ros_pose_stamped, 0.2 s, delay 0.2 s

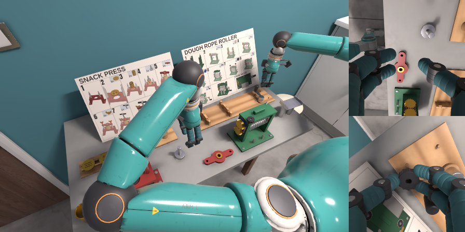R 583 -275 71, 2 0 -100, -87 50 -1, 16, tips 0 -17 146, 12 16 147, -12 17 147. L 365 283 222, -1 0 -100, 100 0 -1, 28, tips 0 23 145, 12 -22 147, -12 -22 147. Base. Camera 54 446 726, 61 -24 -75, -41 -91 -5
right_pose: {position: {x: 0.5832, y: -0.2754, z: 0.0710}, orientation: {x: -0.499, y: 0.866, z: -0.003, w: 0.007}}
right_gripper: {position: 0.0161}
right_thumb: {thumb_x: 0.0000, thumb_y: -0.0168, thumb_z: 0.1456}
right_index: {index_x: 0.0115, index_y: 0.0161, index_z: 0.1466}
right_middle: {middle_x: -0.0115, middle_y: 0.0167, middle_z: 0.1470}
left_pose: {position: {x: 0.3649, y: 0.2835, z: 0.2217}, orientation: {x: -0.707, y: -0.707, z: 0.004, w: 0.005}}
left_gripper: {position: 0.0278}
left_thumb: {thumb_x: 0.0000, thumb_y: 0.0231, thumb_z: 0.1454}
left_index: {index_x: 0.0115, index_y: -0.0216, index_z: 0.1468}
left_middle: {middle_x: -0.0115, middle_y: -0.0219, middle_z: 0.1469}
base: {forward: 0.0000, left: 0.0000, turn_left: 0.000}

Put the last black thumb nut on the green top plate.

right_pose: {position: {x: 0.5721, y: -0.2650, z: 0.1502}, orientation: {x: -0.544, y: 0.839, z: 0.001, w: 0.007}}
right_gripper: {position: 0.0015}
right_thumb: {thumb_x: 0.0000, thumb_y: -0.0045, thumb_z: 0.1408}
right_index: {index_x: 0.0115, index_y: 0.0082, index_z: 0.1442}
right_middle: {middle_x: -0.0115, middle_y: 0.0059, middle_z: 0.1435}
left_pose: {position: {x: 0.3652, y: 0.2834, z: 0.2210}, orientation: {x: -0.707, y: -0.707, z: 0.004, w: 0.006}}
left_gripper: {position: 0.0282}
left_thumb: {thumb_x: 0.0000, thumb_y: 0.0237, thumb_z: 0.1454}
left_middle: {middle_x: -0.0115, middle_y: -0.0225, middle_z: 0.1468}
base: {forward: -0.0002, left: -0.0002, turn_left: 0.000}
